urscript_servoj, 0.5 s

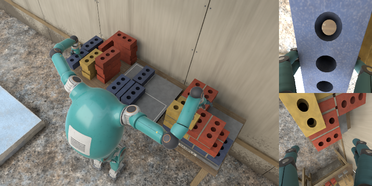R joints 101 134 -59 105 -78 97 -155, 309 -594 467, 26 -26 -93, 85 -39 35, 126, tips 0 -75 146, 12 74 147, -12 74 147. L joints 79 88 -82 62 -76 69 -107, 485 623 128, 1 7 -100, -13 -99 -7, 96, tips 0 61 146, 12 -52 147, -12 -52 147. Torso joints 435. Base. Camera -587 -616 1704, 53 28 -80, 51 -86 4
servoj([1.7704, 2.3373, -1.0379, 1.8275, -1.3678, 1.7014, -2.7057]) # right
rq_move(0) # right
set_thumb([0.000, -0.075, 0.146]) # right
set_index([0.012, 0.074, 0.147]) # right
set_middle([-0.012, 0.074, 0.147]) # right
servoj([1.3770, 1.5405, -1.4309, 1.0832, -1.3183, 1.2029, -1.8613]) # left
rq_move(60) # left
set_thumb([0.000, 0.061, 0.146]) # left
set_index([0.012, -0.052, 0.147]) # left
set_middle([-0.012, -0.052, 0.147]) # left
set_torso([0.435])
set_base([0.000, 0.000, 0.0000])

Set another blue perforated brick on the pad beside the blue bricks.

servoj([1.7704, 2.3415, -1.0475, 1.8269, -1.3673, 1.6943, -2.7116]) # right
servoj([1.4681, 1.6089, -1.3891, 1.1302, -1.3457, 1.3367, -1.8456]) # left
rq_move(90) # left
set_thumb([0.000, 0.022, 0.144]) # left
set_index([0.012, -0.022, 0.144]) # left
set_middle([-0.012, -0.020, 0.144]) # left
